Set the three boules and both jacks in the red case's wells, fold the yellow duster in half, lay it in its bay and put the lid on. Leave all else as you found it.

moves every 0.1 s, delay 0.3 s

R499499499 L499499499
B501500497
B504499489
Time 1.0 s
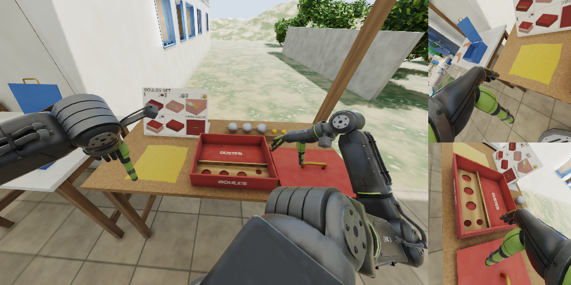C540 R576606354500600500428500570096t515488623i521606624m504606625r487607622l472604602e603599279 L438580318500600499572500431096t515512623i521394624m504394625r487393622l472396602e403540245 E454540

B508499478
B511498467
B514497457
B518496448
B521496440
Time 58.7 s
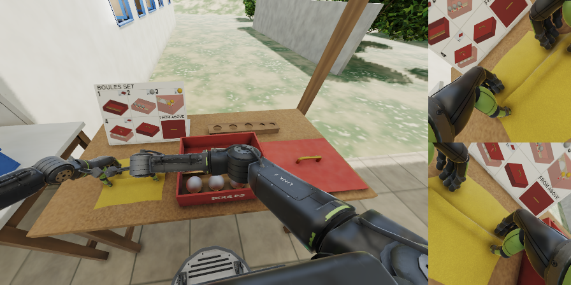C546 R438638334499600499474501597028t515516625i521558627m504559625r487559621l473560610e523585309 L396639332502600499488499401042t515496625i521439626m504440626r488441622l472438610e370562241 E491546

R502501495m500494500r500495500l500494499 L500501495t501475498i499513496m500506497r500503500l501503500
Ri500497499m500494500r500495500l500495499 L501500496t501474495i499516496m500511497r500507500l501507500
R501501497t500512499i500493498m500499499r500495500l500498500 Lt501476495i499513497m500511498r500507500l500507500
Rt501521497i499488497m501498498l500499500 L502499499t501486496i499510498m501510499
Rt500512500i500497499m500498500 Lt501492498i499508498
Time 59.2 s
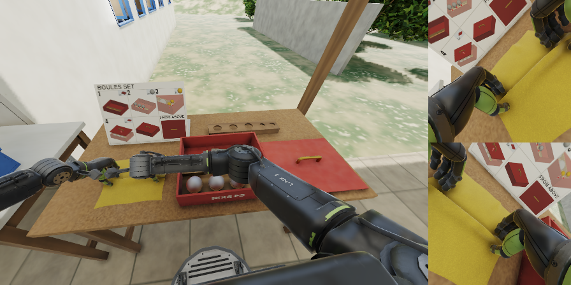C546 R439638333499600499474501597024t515516625i521560627m504550626r487551622l472551609e524585309 L395639330502600498488499401016t516480624i520450622m504447623r488447622l472445610e370562240 E491546

Rt500507501 Lt501491498i500508497
R501498498t500504501 L501497499t502488497
R502496498t500507500 L501495499t502487496i501508496
R502494499t500508499 L501493499
R501492500t500507499 L501492499t502488496
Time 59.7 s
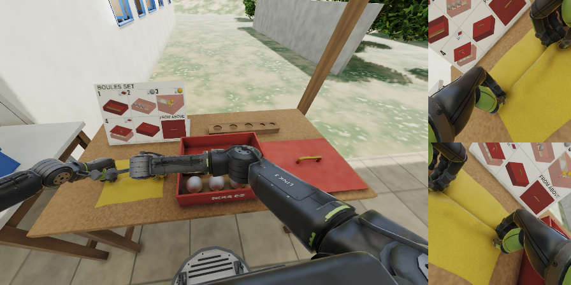C546 R439638332499600498474501597005t515532625i521554625m504548625r487547622l472549609e524585309 L395639330502600498488499401000t515467622i518457623m505458623r488453622l472451610e370562240 E491546

R501494500t500506500 L501494500t502487496i497507497
Rt499506500
Rt499507499 Li497503498m499498499r500496500l500496500
Rt499508499
Rt500512496i499494498m501495497 Lt501490497
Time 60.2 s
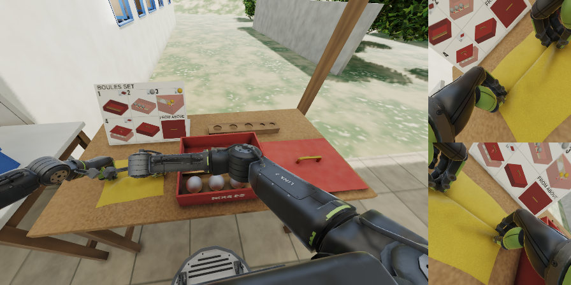C546 R439636332499600498474502597000t516539625i521557626m504548626r487547622l472549609e524585310 L395637330502600498488499401000t516464622i523457623m505458623r488453622l472451610e370561239 E491546

Rt502520492i499489497m501492496 Lt501500500i498502499m500497501
Rt502528488i499484494m501490494 Lt500509502i499497501m500496502
R501501499 L501500499t499500503i500495502m500495503
R502506499t502527489 L501504499t499498502m500497502
R502507499i498485494 L502506500t500494501i500499501
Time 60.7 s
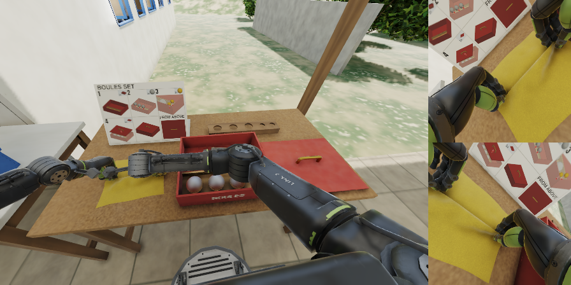C546 R439635332499600498474502597000t516542625i521556626m503550627r487547622l472549609e524585310 L395637330502600498488499401000t515464622i521454624m504454623r488449622l472447610e370561239 E491546

L502502500500501501500t500493500
R501498499 L501496499t500494500i500504499m500504500r500504500l500504500
R501495499m503491496 L501493499500500500500t500493500
R501494499 L501492500t501492499
R502495499 Li500501500
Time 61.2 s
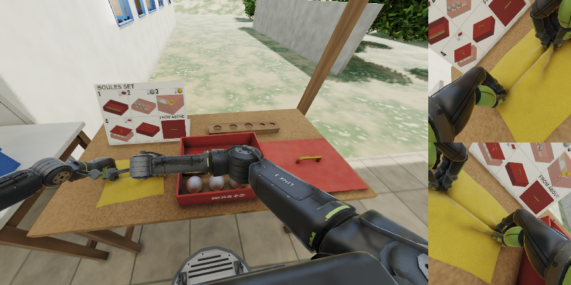C546 R439637332499600498474501597000t516543625i522557626m502549626r487547622l472549609e524586309 L395638330501600498487498401000t514462625i521451625m504450625r488449622l472447610e370562240 E491546

Rm501491495 Lt501489496i499506498m500503498
Lt500498499i499500500m500497499r500496500l501496500
Lm500497499
Lt501498499
Lt501493498i500504499m500501500
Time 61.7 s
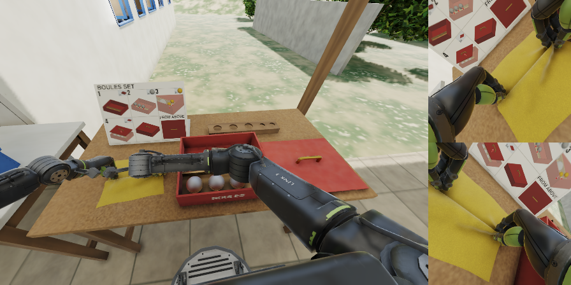C546 R439636332499600498474502597000t516543625i522557626m503549627r487547622l472549609e525585310 L395636330501600498487498401000t514459625i521450626m504452626r488453622l472451610e370562239 E491546

Lt501495499i500503499m500501500
Lt501496499
Lt501497499i500502499
hold
Lt501496499
Li499503499
hold
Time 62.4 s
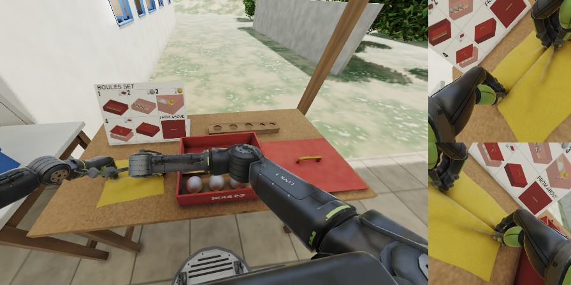C546 R439636332499600498474502597000t516543625i522557626m503549627r487547622l472549609e525585310 L395637330501600498487498401000t514458625i521448626m504450625r488449622l473447610e370562239 E491546

hold
Li500503499
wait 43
L501494496501500500500t501498499i500501499m500499500r500499500l499499500
L501491494502500500500t500508501i500492501m500491501r499491501l498489501
L502489493502500500500t500522500i501478501m499479502r500480501l498478501
L502490493502500500500t500527499i500474499m500478500r500478500l501474499
L501493495m501480499r501480499
Li499491499l502491499
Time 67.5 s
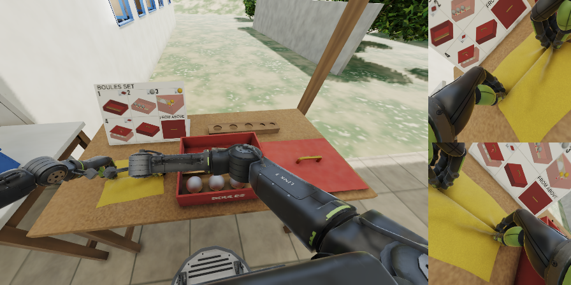C546 R439636332499600498474502597000t516543625i522557626m503549627r487547622l472549609e525585309 L395635329502600500487500401000t515459625i521446626m504447626r487446622l472444610e369561237 E491546

hold
Ll500499500
hold
hold
hold
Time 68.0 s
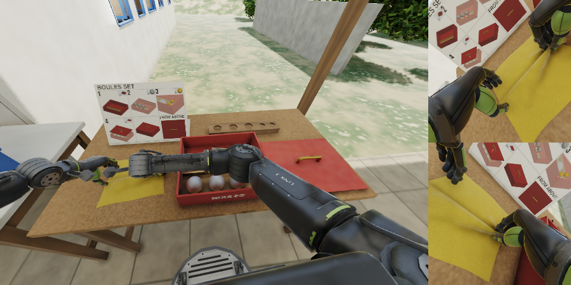C546 R439636332499600498474502597000t516543625i522557626m503549627r487547622l472549609e525585310 L395632327502600501487502401051t514486624i521420625m504420626r488420622l473417610e369560234 E491546

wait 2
L501500500
L501504500
L502509499
L502510499
L501509499
L501508499
L501506499
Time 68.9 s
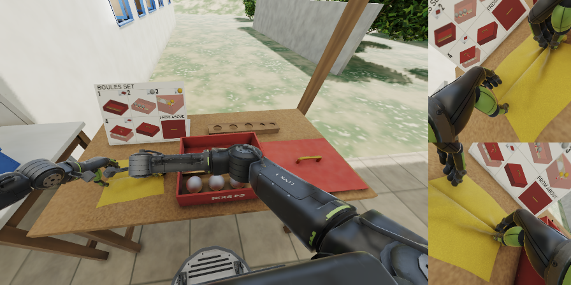C546 R439636332499600498474502597000t516543625i522557626m503549627r487547622l472549609e525585310 L395635327502600501487501401052t514486624i521420625m504420626r488419622l473417609e369561235 E491546

L501503499
hold
Lt501500501
hold
hold
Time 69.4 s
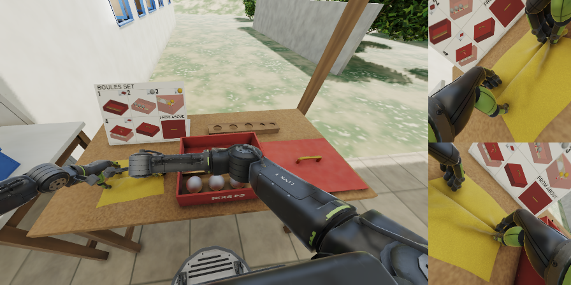C546 R439636332499600498474502597000t516543625i522557626m503549627r487547622l472549609e524585310 L395639327502600501487502401052t514487624i521420625m504420626r488419622l473417609e369562236 E491546

L501501499
L501502499
Lt501495500i500505500m500505500r500505500l500504500
Lt501495500
Li500505500m500506500r500505500l500504500
Lt501495500i500505500m500506500r500506500l500504500
Li500505500m500506500l500504500
Li500505500m500506500r500506500l500504500
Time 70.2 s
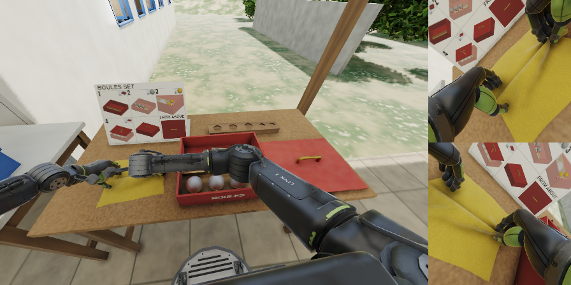C546 R439636332499600498474502597000t516543625i522557626m503549627r487547622l472549609e524585310 L395639327501600501487501401047t514486625i521424625m504424626r488424622l473421609e369562237 E491546

Lt501494500i500505500m500506500r500506500l500504500
Li500506500m500506500r500506500l500504500
Lt501493500i500506500m500506500r500506500l500505500
Li500506500m500506500r500506500l500505500
Lt501497500i500506500m500506500r500506500l500505500
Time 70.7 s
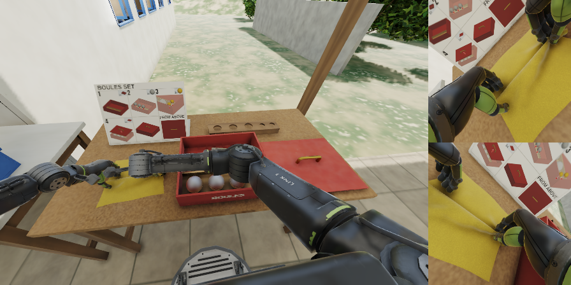C546 R439636332499600498474502597000t516543625i522557626m503549627r487547622l472549609e524585310 L395639327501600501487501401038t514486625i521432626m504434626r488433622l472427609e369562237 E491546

Li500506500m500507499r500506500l500505500
Li500506500m500507499r500506500l500506500
Li500506499m500501499r500506499l500506500
Li500506500r500506499l500506500
Li500505500r500505500l500506500
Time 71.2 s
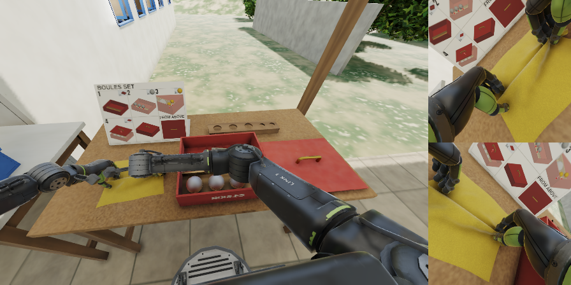C546 R439636332499600498474502597000t516543625i522557626m503549627r487547622l472549609e524585310 L395639328502600501487501401029t514486625i521442626m504442626r488442622l472435609e369562237 E491546

Li500506499r500504500l500506500
Lt501491499i500503499r500502500l501506500
Lt501482497i500505498m500503499l501505500
Lt502474495i499508497m500505498
Lt503470493i499510496m500507498r500501500
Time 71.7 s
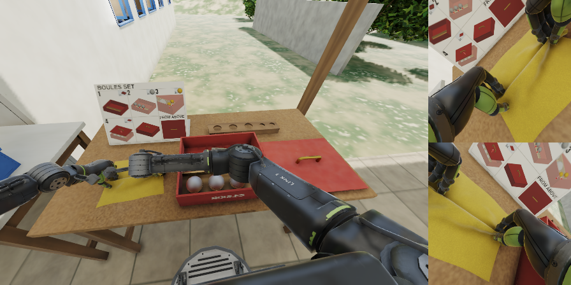C546 R439636332499600498474502597000t516543625i522557626m503549627r487547622l472549609e524585310 L395639327501600501487501401024t514485625i521451625m504441625r488450622l472445610e369562237 E491546

Lt502480494i499509496m500506498r500502500l500502500
Lt502482495i499510496m500505499
Li499511495m500504500
Lt502482494m500503500
Lt502481494m500503500
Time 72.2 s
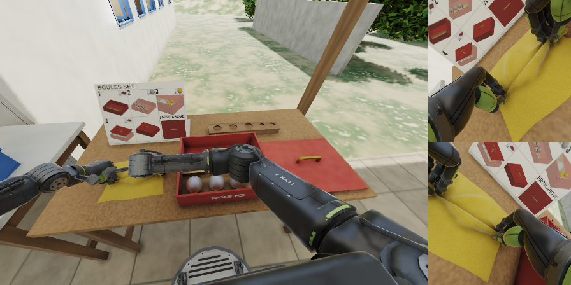C546 R439636332499600498474502597000t516543625i522557626m503549627r487547622l472549609e524585310 L395639327502600501487501401001t515467623i520454624m504449623r488452622l473450610e369562237 E491546

Lt502481493m500504499
Lt502481493i495510495
Lt502481493
hold
hold
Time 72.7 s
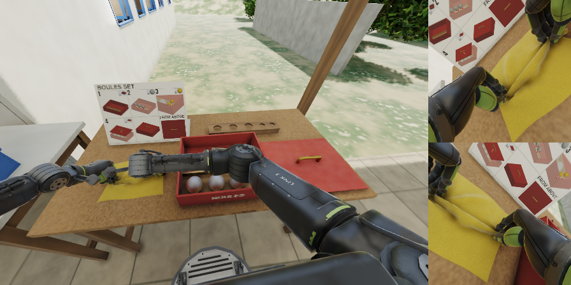C546 R439636332499600498474502597000t516543625i522557626m503549627r487547622l472549609e524585310 L395639327502600501487502401000t516465623i525454624m504454623r488453622l473451610e369562237 E491546

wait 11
L501499499
L501497499
L501495499
L501492499
L501492499
L501495499
hold
hold
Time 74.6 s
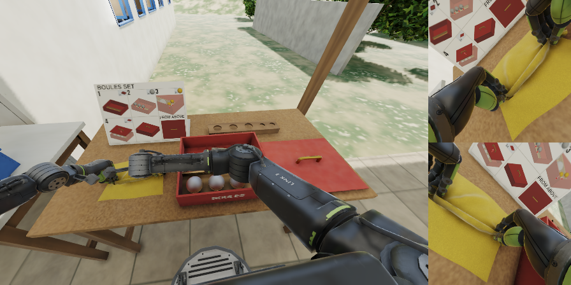C546 R439636332499600498474502597000t516543625i522557626m503549627r487547622l472549609e525585309 L396638327502600501488501401000t516464623i526454624m504454623r488453622l473451610e369562236 E491546

hold
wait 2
R500487499502500501500 L502487499502500500500
R499475499503500501500 L503475499503500499500
R501467500504500501500 L503467501503500499500
R502463502505500502500e500482507 L504463503503500500500
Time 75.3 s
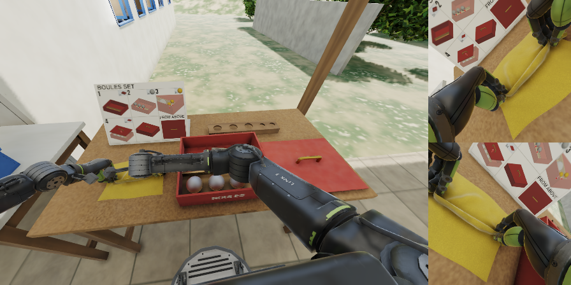C546 R439635332499600498474501597000t516543625i522557626m503549627r487547622l472549609e525585310 L396636327502600501487502401000t516464623i526454624m504454623r488453622l473451610e369561236 E491546

R504461505506501502500e501472510 L504460504504500500500
R504463505506500501500e501471509 L504462505504500500500
R503477502e500481505 L503476503
R502492500 L501491500501500500500
R501499500 L501499499
